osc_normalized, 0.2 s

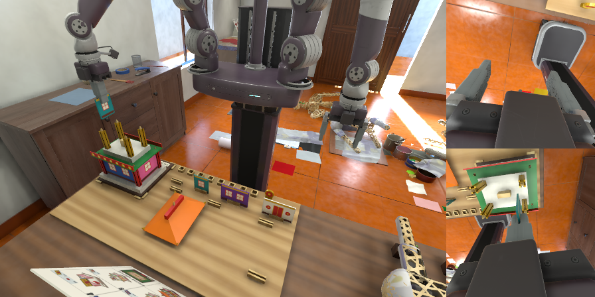R 403 -397 1077, 0 1 -100, 5 -100 -1, 2. L 165 375 983, 1 1 -100, 0 -100 -1, 94. Base. Camera 893 280 1384, -75 -33 -58, -41 91 1

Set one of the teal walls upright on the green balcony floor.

[0.005, -0.026, -0.123, -0.004, 0.008, -0.048, 0.99, 0.003, -0.006, 0.002, 0.004, 0.000, 0.000, -1.00, 0.000, 0.000, 0.000]
